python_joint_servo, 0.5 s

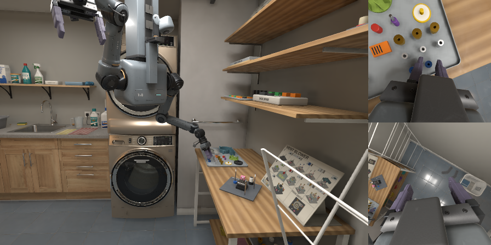R joints 152 -1 114 79 75 40 -165, 508 -500 1645, 43 0 -90, 0 -100 0, 94. L joints -37 1 46 101 -40 -34 22, 189 518 942, 45 16 -88, 33 -94 0, 34. Torso joints 779. Base. Camera 1111 -682 1515, -71 68 -19, 69 72 3
right.servo_j([2.661, -0.025, 1.988, 1.380, 1.316, 0.704, -2.882])
right.gripper.move(0.094)
left.servo_j([-0.648, 0.015, 0.806, 1.768, -0.705, -0.596, 0.378])
left.gripper.move(0.034)
torso.move(0.779)
base.move(0.000, 0.000, 0.000)

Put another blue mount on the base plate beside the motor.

left.servo_j([-0.619, 0.021, 0.774, 1.669, -0.635, -0.551, 0.303])
